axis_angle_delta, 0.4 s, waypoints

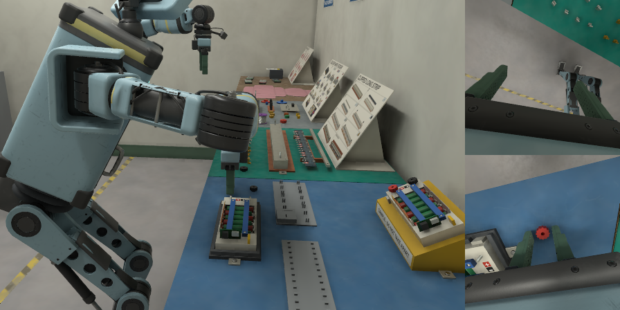R 382 -166 822, 0 2 -100, 20 98 2, 32. L 365 446 1071, 0 0 -100, 0 -100 0, 110. Base. Camera 220 -1155 1257, 16 93 -32, 99 -16 2

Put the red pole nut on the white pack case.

right position: 0.0 0.0 -0.4; gripper: 1.5
left position: 0.0 0.0 0.0
base: 0.0 0.0 0.0
